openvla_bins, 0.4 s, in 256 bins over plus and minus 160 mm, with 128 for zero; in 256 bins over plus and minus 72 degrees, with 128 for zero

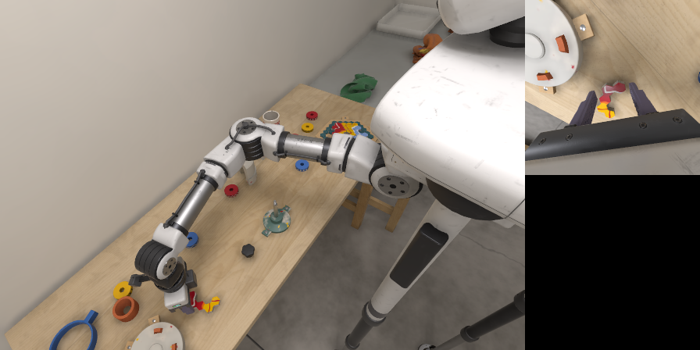R -196 322 756, 10 66 75, -27 -70 66, 58. Base. Camera 1662, -9 -65 -75

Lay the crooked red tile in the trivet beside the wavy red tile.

128 130 131 128 128 128 134 128 128 128
